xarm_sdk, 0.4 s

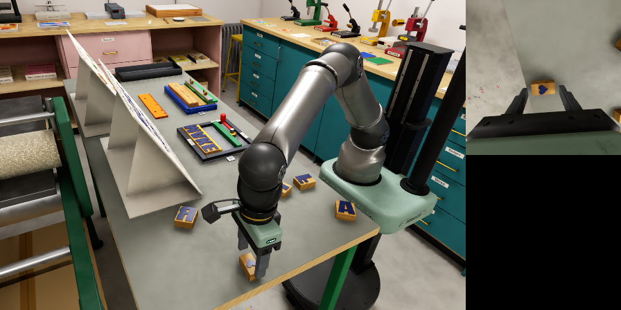R 626 217 38, 0 0 -100, -10 -100 0, 63. Base. Camera 891 556 556, -44 -72 -54, -87 50 5
arm.set_servo_cartesian([625.9, 216.6, 38.4, 179.8, 0.2, -5.5])
arm.set_gripper_position(490)
base.move(0.0, 0.0, 0.0)

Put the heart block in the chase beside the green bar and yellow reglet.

arm.set_servo_cartesian([625.9, 216.7, 31.1, 179.9, 0.1, -5.5])
base.move(0.0, -0.1, 0.0)
